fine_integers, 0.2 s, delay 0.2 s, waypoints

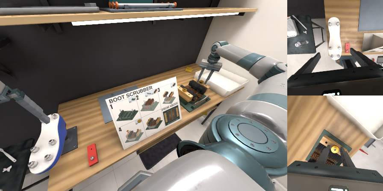R 384 -805 126, 0 0 -100, -92 -39 0, 44. L 469 200 290, 0 0 -100, 0 -100 0, 128. Base. Camera 122 -49 584, 60 -41 -69, -57 -83 0
38386,-80475,12639,-26219,17268,38,4388,46904,20043,28956,-31400,-5,29,12800,0,0,0

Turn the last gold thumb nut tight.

38403,-80372,13894,-26192,17300,35,4388,46903,20076,28948,-31409,-3,14,12800,-16,44,2
